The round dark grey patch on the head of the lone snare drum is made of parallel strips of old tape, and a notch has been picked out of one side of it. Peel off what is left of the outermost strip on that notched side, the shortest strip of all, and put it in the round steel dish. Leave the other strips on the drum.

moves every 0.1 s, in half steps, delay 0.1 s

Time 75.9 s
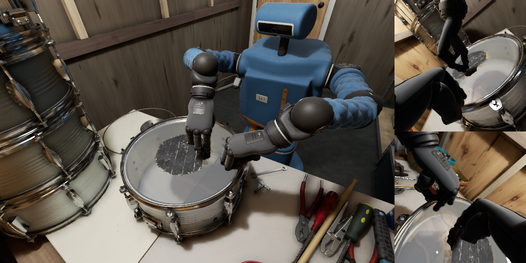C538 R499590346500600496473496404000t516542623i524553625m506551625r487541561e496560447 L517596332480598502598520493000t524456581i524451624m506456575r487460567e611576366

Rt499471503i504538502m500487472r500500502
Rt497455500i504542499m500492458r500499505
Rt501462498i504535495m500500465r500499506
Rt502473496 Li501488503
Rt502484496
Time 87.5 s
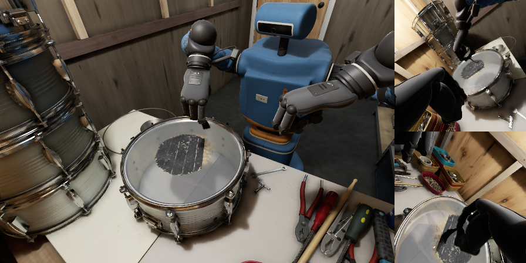C538 R496574356495600501475500403000t518536608i524548609m506545563r486542556e495551453 L544568330482598502598518493000t524456581i523453624m506456575r487460567e630563362

hold
hold
L500498503
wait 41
R475498536499508502500
R449500569498514503500
R436498582498516503500 L498496506
R440500580499516502500
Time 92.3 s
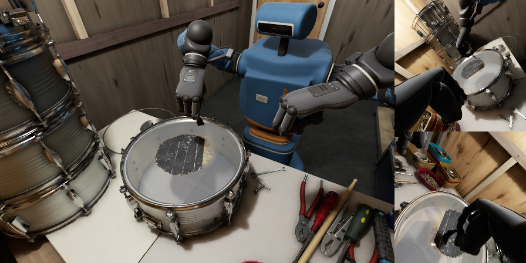C538 R491574363494600501470499405000t518536608i524548609m506545563r486542556e488550460 L544568330482598502598518493000t524456581i523453624m506456575r487460567e630563362

R442500579498516503500
R440500578499516504500
R440500578499516504500
R443500577498516503500
R442500579499518502500e475504562 L503498502
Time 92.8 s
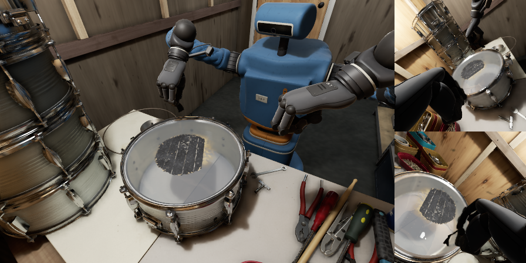C538 R474575385490600500456495411000t516537607i524547608m506545563r486542556e475551481 L544568330483598502598518493000t524456581i523453624m506456575r487460567e629563362

R440498578500518503500
R441498576499516504500
R441500576499516504500
R441502576499516504500
R443502577498516503500
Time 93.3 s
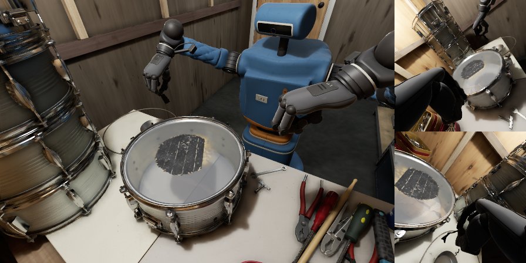C538 R458576406487599500442492419000t516537607i524547608m506545563r486542556e468554501 L544568330483598502598518493000t524456581i523453624m506456575r487460567e630564362

R444512576499520504500
R447524572498524506500
R451542563498520506500
R457560555500516503500
R470574542500514503500e495538536
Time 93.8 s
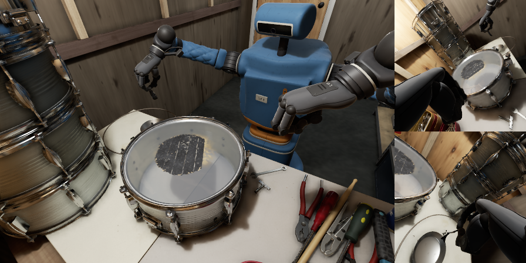C538 R442582426483598500428487432000t515538607i524547608m506545563r486542556e465563518 L544568330483598502598518493000t524456581i523453624m506456575r487460567e630564362

R480582530499512504500e497534530
R487590520500512503500e495534519
R491590515499512502500e495530509
R494580511499512502500e496522505
R498564509499510502500
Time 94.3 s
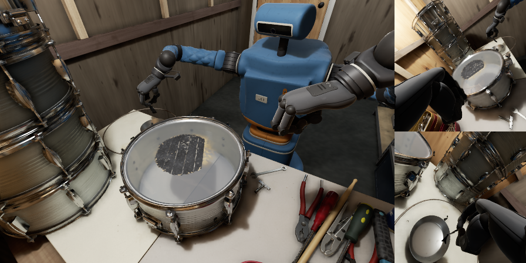C538 R436606434480598502420485441000t515538607i524547608m506545563r486542556e465573527 L544568330483598502598517493000t524456581i523453624m506456575r487460567e629564362

R499536504
R500508503
hold
hold
hold
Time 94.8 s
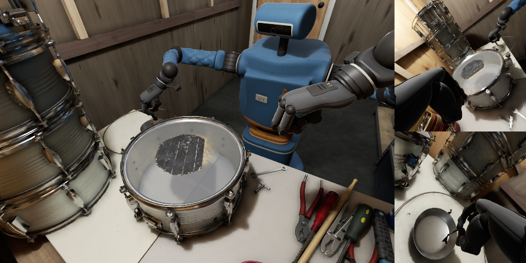C538 R435616436480598502418485445000t515538607i524547608m506545563r486542556e464576528 L544568330483598502598517493000t524456581i523453624m506456575r487460567e629564362

hold
R503494500
R502494497
hold
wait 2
R502514497502500501500
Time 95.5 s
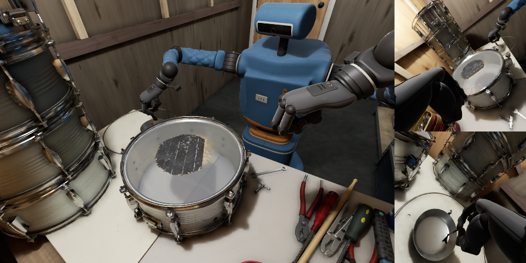C538 R435615435480598502418485445000t515538607i524547608m506545563r486542556e464576527 L544568330483598502598517493000t524456581i523453624m506456575r487460567e629564362

R502534491
R503540487
R503538487
R506534482
R509532479
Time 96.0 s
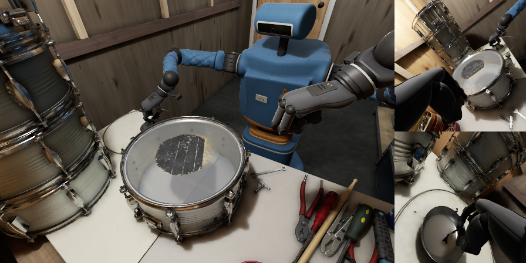C538 R435625432480598503418485445000t515538607i524547608m506545563r486542556e463577524 L544568330483598502598517493000t524456581i523453624m506456575r487460567e629564362

R509528479
R509522482
R511518486
R510514487
hold
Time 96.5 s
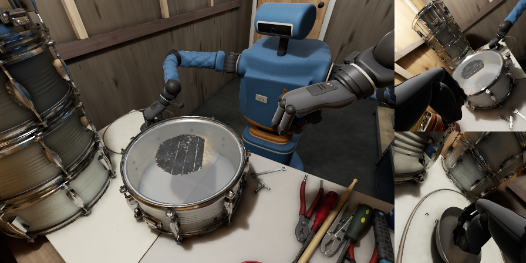C538 R437632427480598503418485445000t515538607i524547608m506545563r486542556e462578518 L544568330483598502598517493000t524456581i523453624m506456575r487460567e629564362

R503500500
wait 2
Rt505517490
Rt504510494i499493492m500499503r500500502
Rt503497500i501509499m500498507r500498506
Rt502486502i502521501m500499507r500499506
Rt502483503i502522502m500500506r500499505
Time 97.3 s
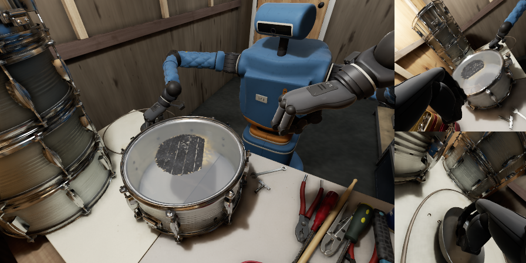C538 R437633426480598503418485445000t515539606i524548607m506544566r487542559e462578517 L544568330483598502598517493000t524456581i523453624m506456575r487460567e630564362

Rm500501506r500499505
Rt500495499r500499504
Ri500501500
hold
hold
hold
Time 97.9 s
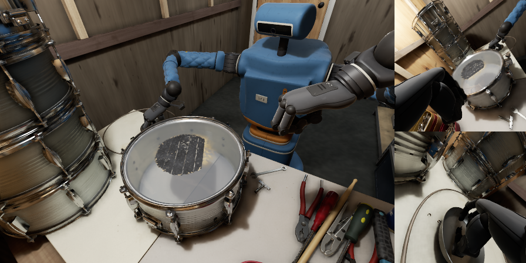C538 R437633426480598503418485445018t517523607i526570609m506544575r487540566e462578517 L544568330483598502598517493000t524456581i523453624m506456575r487460567e630564362

hold
R502480501t500494500i500506500
R502458501t500489504i501511504
R506438502t500489505i501511505e502478497
R509424505e504470498
R517414511
